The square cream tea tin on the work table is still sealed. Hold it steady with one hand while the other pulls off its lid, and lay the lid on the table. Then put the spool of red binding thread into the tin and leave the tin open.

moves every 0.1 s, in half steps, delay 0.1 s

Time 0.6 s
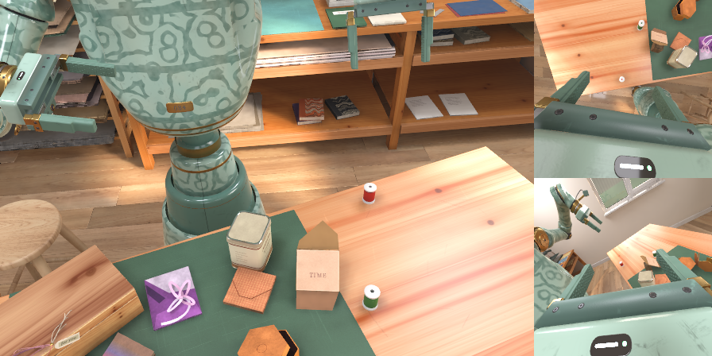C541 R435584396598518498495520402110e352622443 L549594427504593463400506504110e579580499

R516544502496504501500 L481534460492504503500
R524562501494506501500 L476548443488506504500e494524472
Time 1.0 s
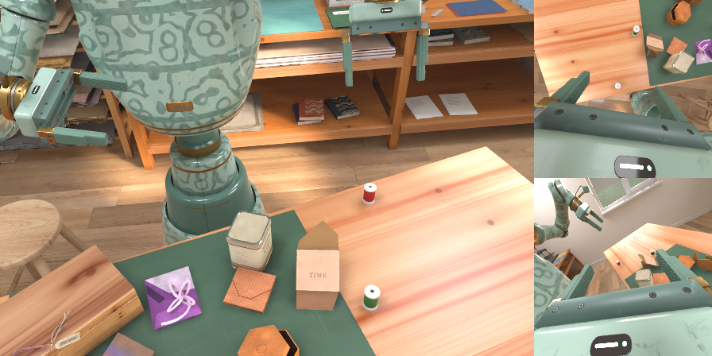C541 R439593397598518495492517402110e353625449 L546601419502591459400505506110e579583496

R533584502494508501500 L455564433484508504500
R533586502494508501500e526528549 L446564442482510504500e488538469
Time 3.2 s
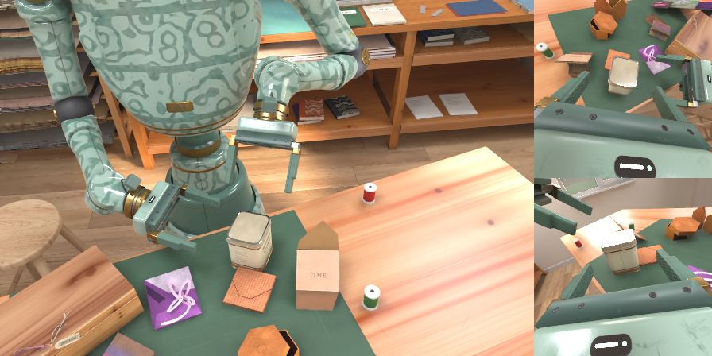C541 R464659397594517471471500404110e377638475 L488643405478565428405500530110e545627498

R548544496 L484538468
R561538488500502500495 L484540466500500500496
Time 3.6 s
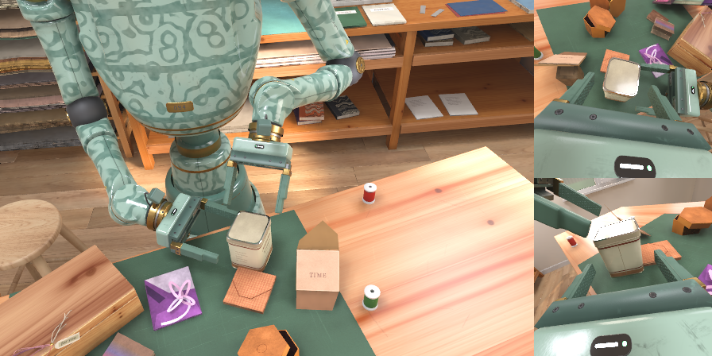C541 R475668395594517470470500405103e386638472 L484652398478566428404500530094e541629494

R553510485 L489528475500502500500e484510484
R541508487e527492472 L493522479
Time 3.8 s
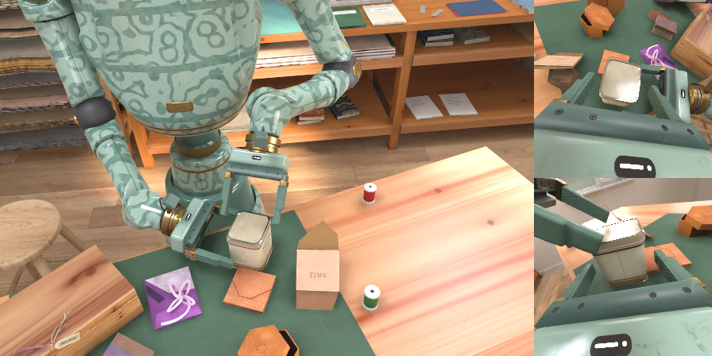C541 R482669393594517470470500405103e392638469 L482655395477566428405500530094e539631491

R531506490e515492474 L494516483
R521504493e510494481 L496512486500500500497
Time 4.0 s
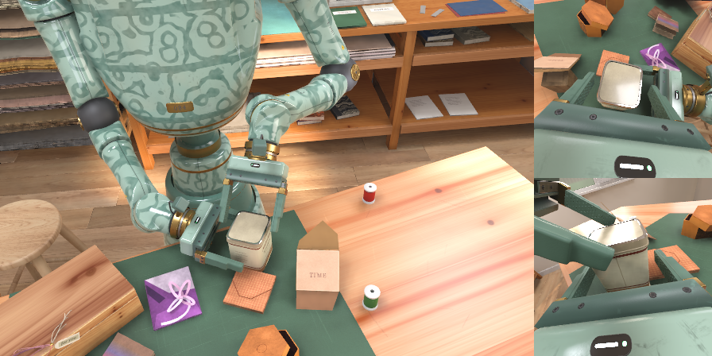C541 R486670392594517470470500405103e395637465 L482658392477566428405500530094e538632490

R512502498e505496491 L497506494500500502497
hold
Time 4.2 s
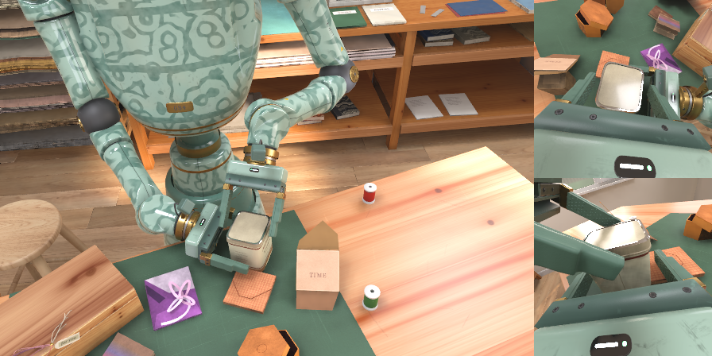C541 R488670391594517470470500405103e397636463 L481659391477566428405500530091e537632488

L500498500500500500500
R498500500500500500460 L500500500500500500460
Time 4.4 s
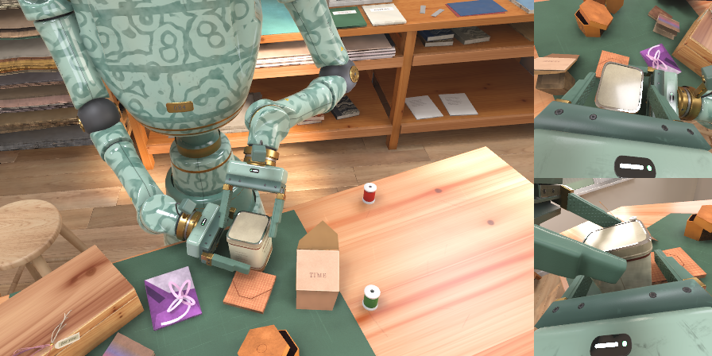C541 R488670391594517470470500405103e397636463 L481659391477566428405499530091e537632488

R498500500500500500460 L500500500500500500460
R500498500500500500460 L500500502500500500490
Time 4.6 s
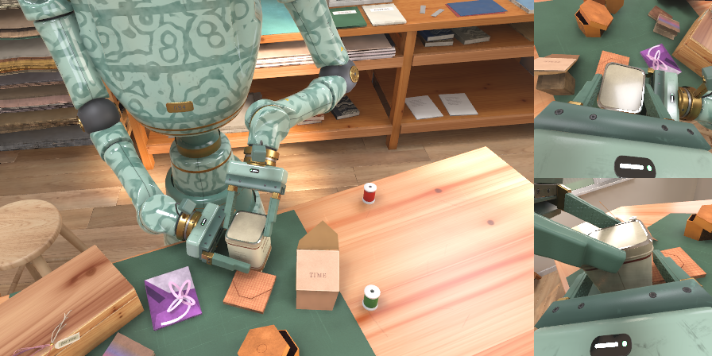C541 R488670391594517470470500405083e397636463 L481659391477565428405499530071e537632488

R500498500500500500460 L500500502500500500490
R500498500500500500490 L500498502500500500490
R500500500500500500490 L500486502
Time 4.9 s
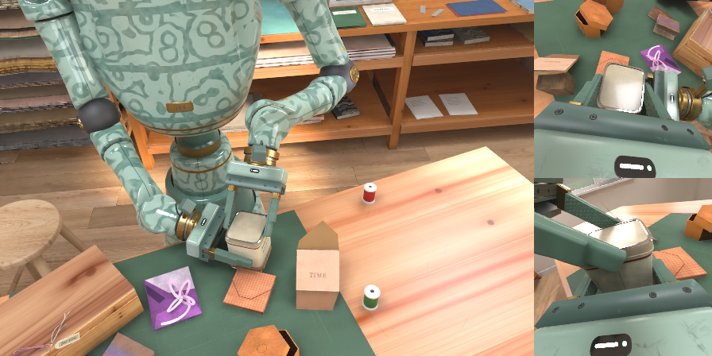C541 R488670391594517470470500405076e397636463 L481659391476565428405499530071e537632488

R498502498500500500490 L500470502
Re495500493 L498454500500500500500
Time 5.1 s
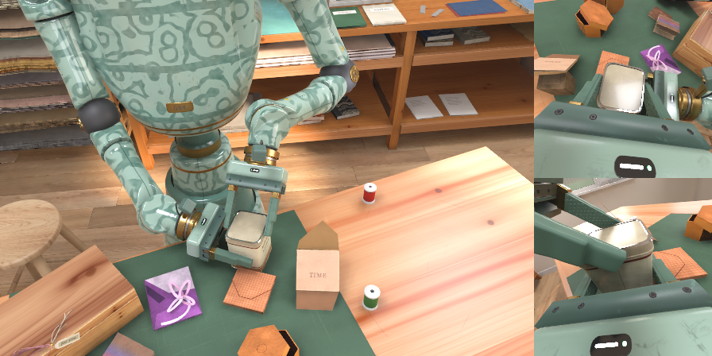C541 R488670391594517470470500405076e397636463 L481658391477565428405499530071e537632488

L500452500
R500502500 L500452498
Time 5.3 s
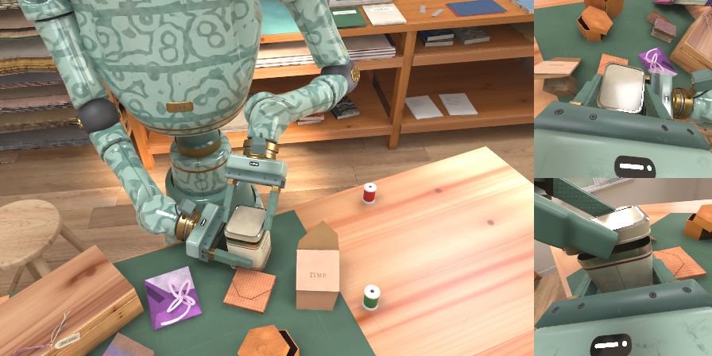C541 R488670391594517470470500405076e396636462 L481653391477565428405499530071e537632487

L500458500
L500474500e493502493
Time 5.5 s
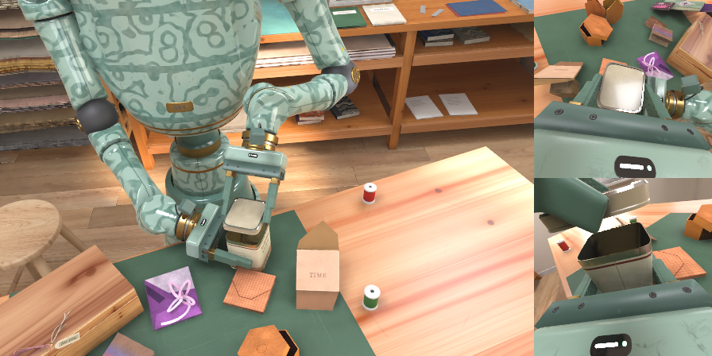C541 R488670391594517470470500405076e396636462 L481648391477565428405499530071e538632485

hold
hold
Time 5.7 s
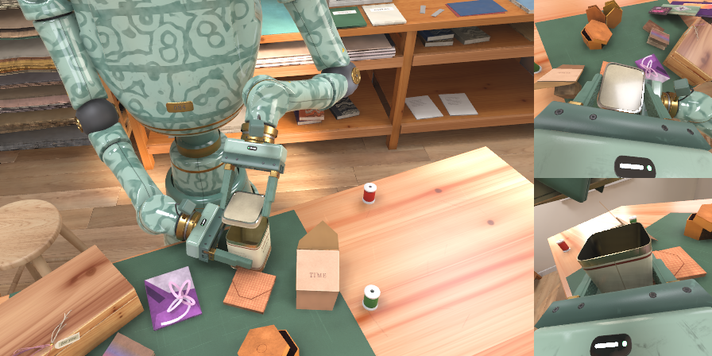C541 R488670391594517470470500405076e396636462 L481645391477565428405500530071e537632485

hold
L518504518502494500500
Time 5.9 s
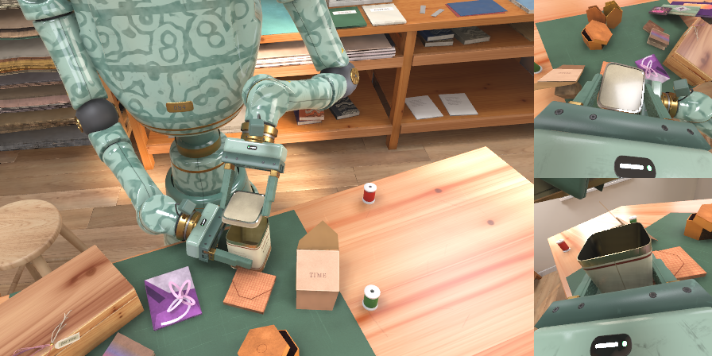C541 R488670391594517470470500405076e396636462 L481645391477565428405500530071e537632485

L539512537504488499500
L559520553504484499500
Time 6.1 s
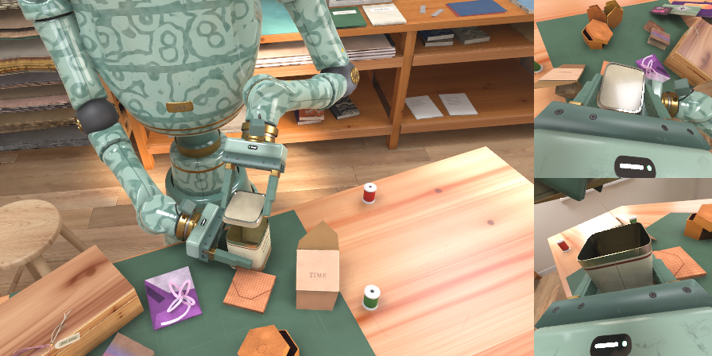C541 R488670391594517470470500405076e396636462 L483646393478566428404499529071e537632486

L574530559506480499500e533474582
L588538553506476499500e533468581
